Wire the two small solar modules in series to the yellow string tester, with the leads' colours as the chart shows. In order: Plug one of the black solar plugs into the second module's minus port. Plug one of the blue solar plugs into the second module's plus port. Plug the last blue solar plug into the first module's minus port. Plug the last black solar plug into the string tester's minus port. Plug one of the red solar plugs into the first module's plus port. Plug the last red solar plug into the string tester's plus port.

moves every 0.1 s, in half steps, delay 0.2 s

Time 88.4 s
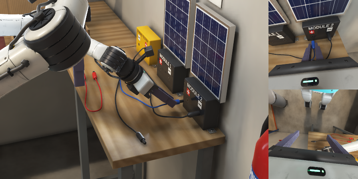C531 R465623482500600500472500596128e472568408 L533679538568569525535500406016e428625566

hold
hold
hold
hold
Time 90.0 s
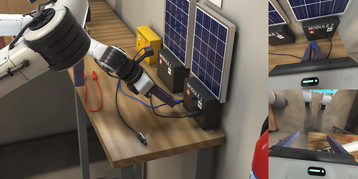C531 R465623482500600500472500596128e472568408 L533679538568569525535500406016e428625566

hold
hold
hold
hold
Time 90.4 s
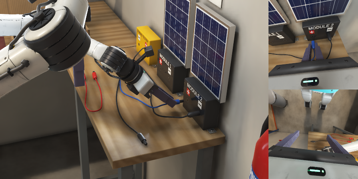C531 R465623482500600500472500596128e472568408 L533679538568569525535500406016e428625566

hold
hold
hold
hold
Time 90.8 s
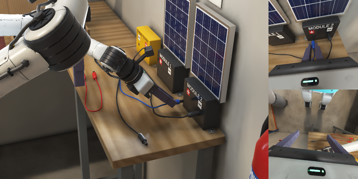C531 R465623482500600500472500596128e472568408 L533679538568569525535500406016e428625566

hold
hold
hold
hold
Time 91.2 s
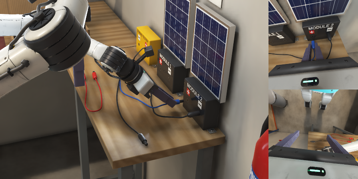C531 R465623482500600500472500596128e472568408 L533679538568569525535500406016e428625566

hold
hold
hold
hold
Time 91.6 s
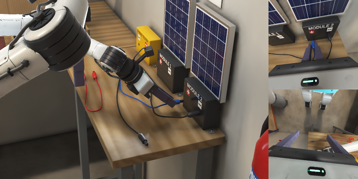C531 R465623482500600500472500596128e472568408 L533679538568569525535500406016e428625566

hold
hold
hold
hold
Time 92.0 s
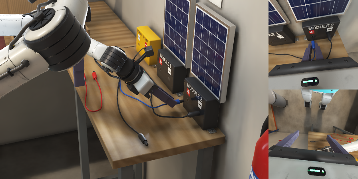C531 R465623482500600500472500596128e472568408 L533679538568569525535500406016e428625566

hold
hold
hold
hold
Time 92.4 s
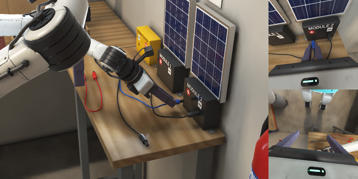C531 R465623482500600500472500596128e472568408 L533679538568569525535500406016e428625566

hold
hold
hold
hold
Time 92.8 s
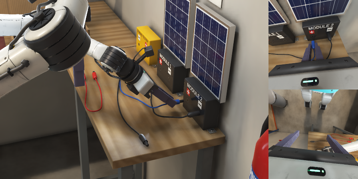C531 R465623482500600500472500596128e472568408 L533679538568569525535500406016e428625566

hold
hold
hold
hold
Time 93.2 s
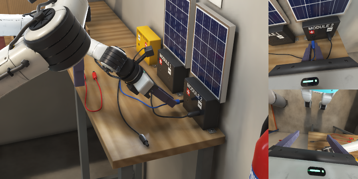C531 R465623482500600500472500596128e472568408 L533679538568569525535500406016e428625566

hold
hold
hold
hold
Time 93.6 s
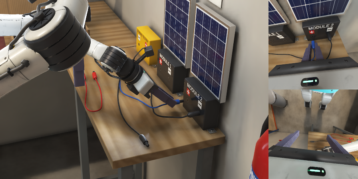C531 R465623482500600500472500596128e472568408 L533679538568569525535500406016e428625566

hold
hold
hold
hold
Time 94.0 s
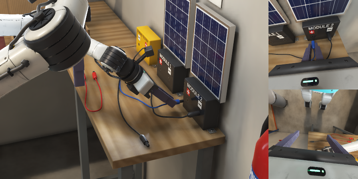C531 R465623482500600500472500596128e472568408 L533679538568569525535500406016e428625566

hold
hold
hold
hold
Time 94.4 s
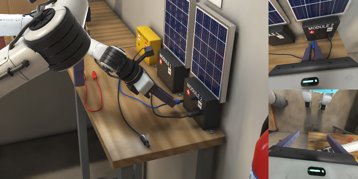C531 R465623482500600500472500596128e472568408 L533679538568569525535500406016e428625566

hold
hold
hold
hold
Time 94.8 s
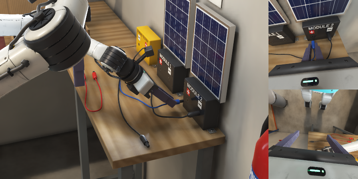C531 R465623482500600500472500596128e472568408 L533679538568569525535500406016e428625566

hold
hold
hold
L510500503
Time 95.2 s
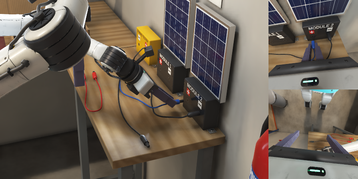C531 R465623482500600500472500596128e472568408 L533679538568569525535500406016e428625566

L518500504
L519498506
L516498505
L516498505
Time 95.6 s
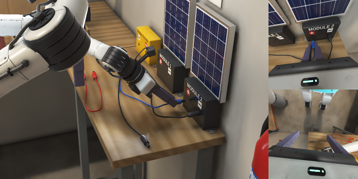C531 R465623482500600500472500596128e472568408 L536679538568569525535500406016e430625564

L516500505
L518500507
L519500508500500497500
L519500508
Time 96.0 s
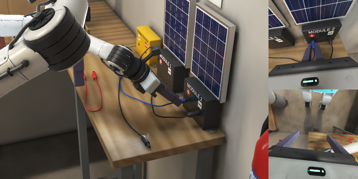C531 R465622482500600500472500596128e472568408 L539679539567569525535500406016e431625563

L523500510
L527498512
L527498512
hold
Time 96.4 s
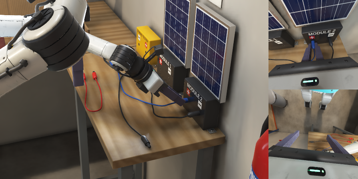C531 R465622482500600500472500596128e472568408 L541679540567569525535500406016e432625562

L527498512
hold
hold
L513498508
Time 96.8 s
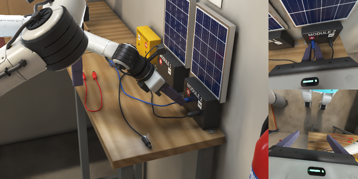C531 R465622482500600500472500596128e472568408 L541679540566571525535500406016e432625561

L502498503
L498498501501500494500
L496498501
hold
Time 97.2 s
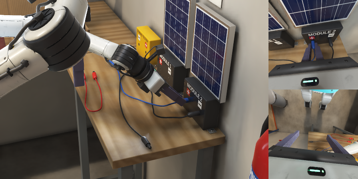C531 R466623482500600500472500596128e472568408 L541679540567570525535500406016e432625562

hold
hold
L497498500500500500514
L498498501
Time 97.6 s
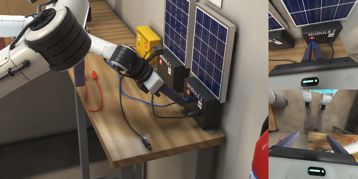C531 R466623482500600500472500596128e472568408 L541679540568569525534500406016e431625562

hold
hold
hold
hold
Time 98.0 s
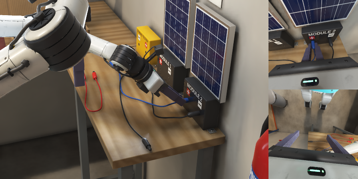C531 R465622482500600500472500596128e472568408 L541679540568569525534500406029e431625563

hold
hold
hold
hold
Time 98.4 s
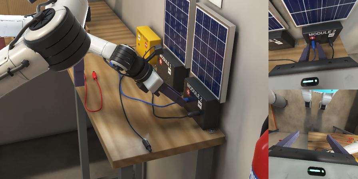C531 R465623482500600500472500596128e472568408 L541679540568569525535500406030e431625563

hold
hold
hold
hold
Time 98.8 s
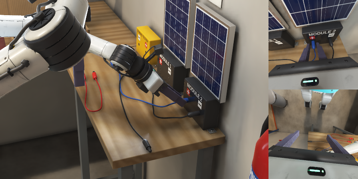C531 R465623482500600500472500596128e472568408 L541679540568569525535500406030e431625563

hold
hold
hold
hold
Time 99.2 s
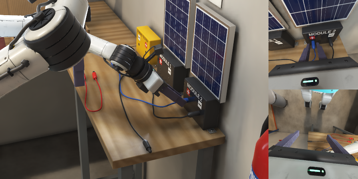C531 R465623482500600500472500596128e472568408 L541679540568569525535500406030e431625563

hold
hold
hold
hold
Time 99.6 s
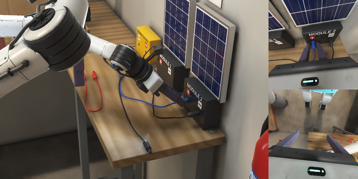C531 R465623482500600500472500596128e472568408 L541679540568569525535500406030e431625563

hold
hold
hold
hold
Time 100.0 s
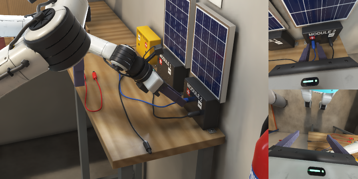C531 R465623482500600500472500596128e472568408 L541679540568569525535500406030e431625563

hold
hold
hold
hold
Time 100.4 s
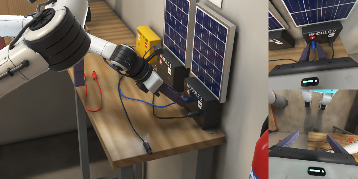C531 R465623482500600500472500596128e472568408 L541679540568569525535500406030e431625563

hold
hold
hold
hold
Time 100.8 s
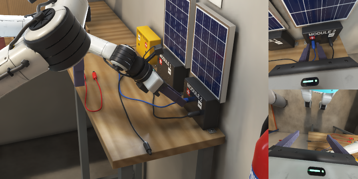C531 R465623482500600500472500596128e472568408 L541679540568569525535500406030e431625563

hold
hold
hold
hold
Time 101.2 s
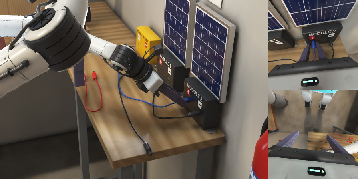C531 R465623482500600500472500596128e472568408 L541679540568569525535500406030e431625563

hold
hold
hold
hold
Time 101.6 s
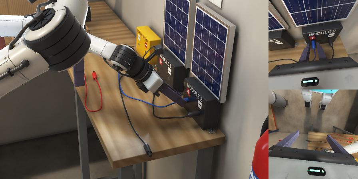C531 R465623482500600500472500596128e472568408 L541679540568569525535500406030e431625563

hold
hold
hold
hold
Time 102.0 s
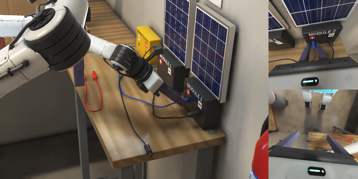C531 R465623482500600500472500596128e472568408 L541679540568569525535500406030e431625563

hold
hold
hold
hold
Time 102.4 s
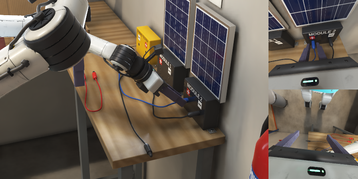C531 R465623482500600500472500596128e472568408 L541679540568569525535500406030e431625563

hold
hold
hold
hold
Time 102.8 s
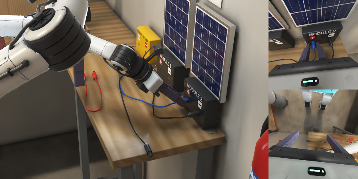C531 R465623482500600500472500596128e472568408 L541679540568569525535500406030e431625563

hold
hold
hold
hold
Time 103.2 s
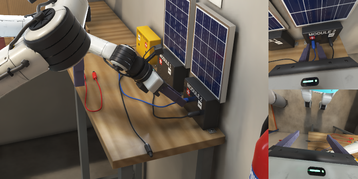C531 R465623482500600500472500596128e472568408 L541679540568569525535500406030e431625563

hold
hold
L486480495
L472462489498496501500
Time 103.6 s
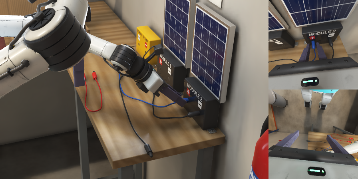C531 R465623482500600500472500596128e472568408 L541679540568569525535500406030e431625563

L455462484486482505500e497478512
L443476478472468513500
L443490478466456515500
L449500478466452518500
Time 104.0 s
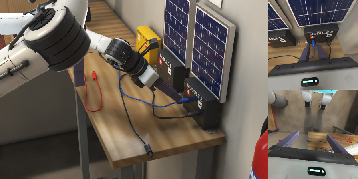C531 R465623482500600500472500596128e472568408 L533672537564572526543494410030e430622565

L453506480469450518500
L457506482470448517500
L457508482475446516500
L458508484478446517500
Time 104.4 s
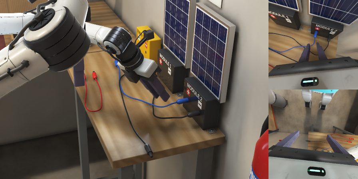C531 R465622482500600500472500596128e472568408 L522672533545585526573481434030e433622561

L460506483482444516500
L458508484485442516500
L457510482488442517500
L457514482490442517500e516494471
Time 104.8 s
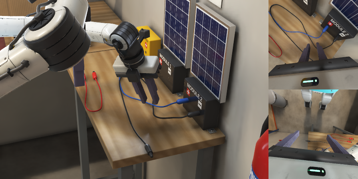C531 R465622482500600500472500596128e472568408 L514673529527593525593482467030e436623556

L457522482495442516500e516480475
L458528484498444517500e513482478
L465536486500454513500
L476540491502468509500
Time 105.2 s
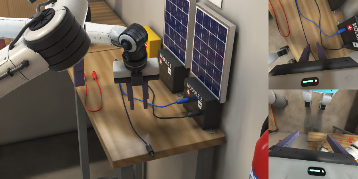C531 R465622482500600500472500596128e472568408 L505677525504597525599493511030e440621549

L485542494501484504500
L493538498
L497528500
L500520500500500500470
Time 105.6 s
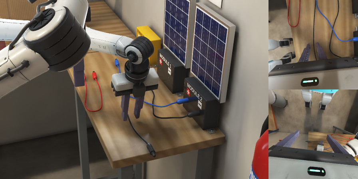C531 R465623482500600500472500596128e472568408 L499686523490597524593500536030e441625545

hold
hold
hold
hold
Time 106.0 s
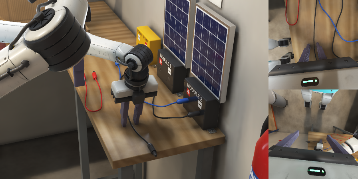C531 R465622482500600500472500596128e472568408 L499690523490597524593500537017e441626545

hold
hold
hold
hold
